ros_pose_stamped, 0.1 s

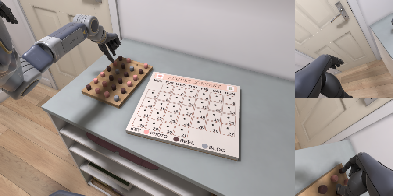R 661 -138 825, 6 -28 -96, 98 20 0, 21, tips 15 22 124, 15 72 126, 6 44 74, -10 40 66, -22 39 60. L 514 208 1006, 0 0 -100, -100 0 0, 96, tips 15 12 123, 21 -106 124, 4 -106 125, -13 -107 122, -28 -104 102. Base. Camera -80 -486 1353, 69 18 -70, 23 -97 -3
right_pose: {position: {x: 0.6607, y: -0.1378, z: 0.8254}, orientation: {x: 0.626, y: 0.766, z: -0.093, w: 0.114}}
right_gripper: {position: 0.0213}
right_thumb: {thumb_x: 0.0149, thumb_y: 0.0216, thumb_z: 0.1242}
right_index: {index_x: 0.0151, index_y: 0.0721, index_z: 0.1257}
right_middle: {middle_x: 0.0063, middle_y: 0.0436, middle_z: 0.0743}
right_ring: {ring_x: -0.0098, ring_y: 0.0403, ring_z: 0.0658}
right_little: {little_x: -0.0216, little_y: 0.0391, little_z: 0.0600}
left_pose: {position: {x: 0.5142, y: 0.2079, z: 1.0058}, orientation: {x: 0.707, y: -0.707, z: 0.000, w: 0.001}}
left_gripper: {position: 0.0960}
left_thumb: {thumb_x: 0.0150, thumb_y: 0.0120, thumb_z: 0.1231}
left_index: {index_x: 0.0211, index_y: -0.1057, index_z: 0.1242}
left_middle: {middle_x: 0.0040, middle_y: -0.1062, middle_z: 0.1253}
left_ring: {ring_x: -0.0126, ring_y: -0.1069, ring_z: 0.1215}
left_little: {little_x: -0.0282, little_y: -0.1044, little_z: 0.1022}
base: {forward: 0.0000, left: 0.0000, turn_left: 0.000}

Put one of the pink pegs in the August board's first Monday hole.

right_pose: {position: {x: 0.6613, y: -0.1382, z: 0.8157}, orientation: {x: 0.626, y: 0.766, z: -0.093, w: 0.114}}
right_gripper: {position: 0.0165}
right_thumb: {thumb_x: 0.0149, thumb_y: 0.0266, thumb_z: 0.1242}
right_index: {index_x: 0.0151, index_y: 0.0661, index_z: 0.1257}
right_middle: {middle_x: 0.0063, middle_y: 0.0436, middle_z: 0.0744}
right_ring: {ring_x: -0.0099, ring_y: 0.0396, ring_z: 0.0660}
right_little: {little_x: -0.0215, little_y: 0.0391, little_z: 0.0601}
left_pose: {position: {x: 0.5144, y: 0.2080, z: 1.0057}, orientation: {x: 0.707, y: -0.707, z: 0.000, w: 0.001}}
